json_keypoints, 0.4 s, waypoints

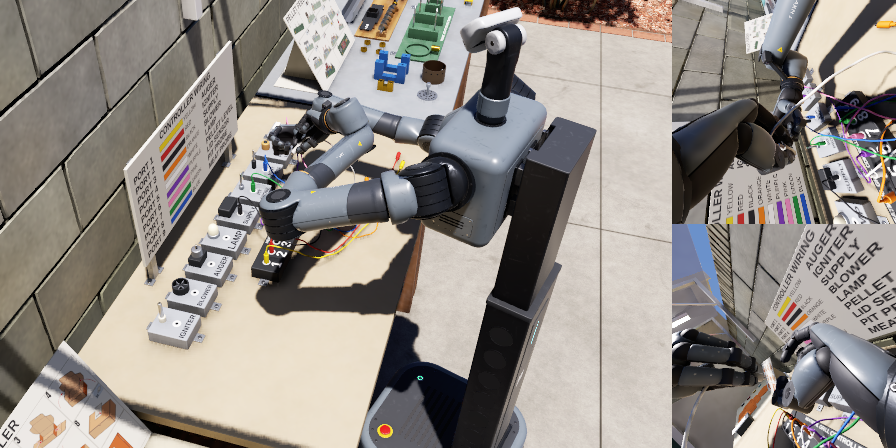R 579 -3 214, -59 80 3, 79 57 24, 11, tips 18 27 108, 26 65 109, 6 43 72, -13 40 65. L 534 4 250, 51 38 -77, -59 80 0, 4, tips 17 -35 123, 24 -56 124, 6 -55 124, -14 -42 57. Base. Camera -343 1288 1361, 38 -64 -66, -85 -53 3
{"right": {"points": [650.5, -99.6, 210.3, 567.0, -12.0, 210.9, 591.3, 5.6, 218.1], "thumb": [17.6, 26.8, 107.9], "index": [25.6, 64.9, 109.2], "middle": [5.6, 43.5, 72.2], "ring": [-13.1, 40.2, 64.8]}, "left": {"points": [472.6, -42.1, 342.3, 527.1, 13.4, 250.2, 541.2, -5.7, 250.1], "thumb": [16.9, -35.3, 123.1], "index": [24.3, -55.8, 124.1], "middle": [5.6, -55.2, 124.5], "ring": [-13.5, -42.3, 56.5]}, "base": [0.0, 0.0, 0.000]}

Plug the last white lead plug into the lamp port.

{"right": {"points": [652.9, -101.1, 209.6, 569.4, -13.6, 210.5, 593.5, 4.0, 217.6], "thumb": [17.7, 26.6, 107.4], "index": [25.9, 65.2, 109.2], "middle": [5.6, 44.0, 74.6], "ring": [-13.3, 40.4, 66.0]}, "left": {"points": [472.4, -41.9, 342.6, 528.0, 12.2, 250.5, 539.9, -3.9, 250.4], "thumb": [18.2, -46.9, 119.0], "index": [23.6, -51.4, 122.3], "middle": [5.6, -48.7, 121.4], "ring": [-13.4, -42.3, 56.4]}, "base": [0.0, 0.0, -0.001]}
